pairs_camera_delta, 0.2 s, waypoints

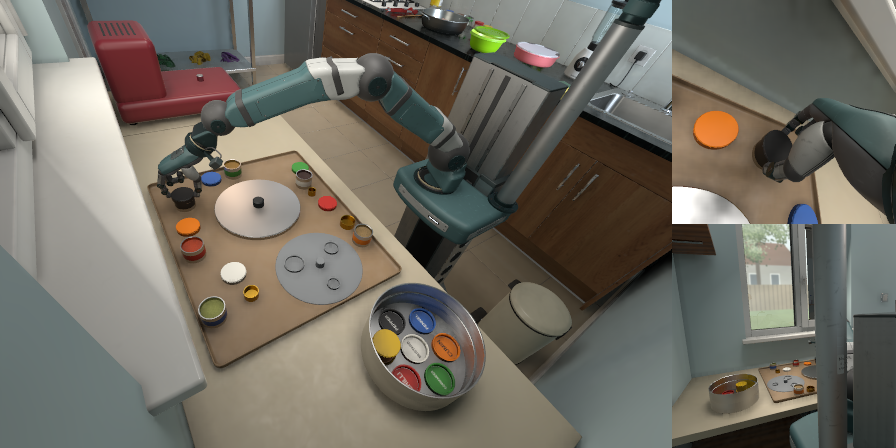R -401 -81 808, -14 69 71, -97 4 -23, 34, tips 15 14 124, 15 81 126, 6 44 63. Base. Camera 626, 14 -69 -71

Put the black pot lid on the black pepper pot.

position x=+1 y=-4 z=-4 grip=+5 thumb thumb_x=+0 thumb_y=-5 thumb_z=+0 index index_x=+0 index_y=+4 index_z=-1 middle middle_x=+0 middle_y=+0 middle_z=+2 | base forward=+0 left=+0 turn_left=+0.0
